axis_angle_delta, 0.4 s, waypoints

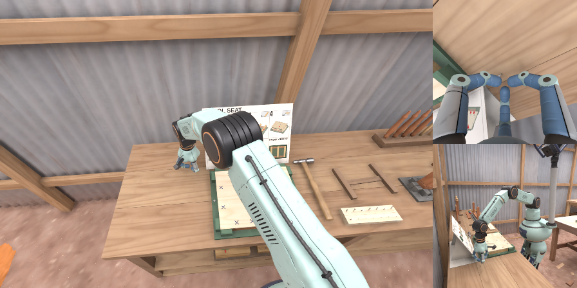R 571 278 828, 0 0 -100, 87 50 0, 12, tips 0 -15 132, 12 7 132, -12 7 132. Base. Head -5 48. Camera 47 203 1564, 67 -6 -74, -9 -100 0

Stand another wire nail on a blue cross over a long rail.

position: 0.5 -1.2 -2.4; gripper: 1.3; thumb: 0.0 -0.1 0.0; index: 0.1 0.1 0.0; middle: -0.2 0.1 0.0
base: 0.0 0.0 0.0
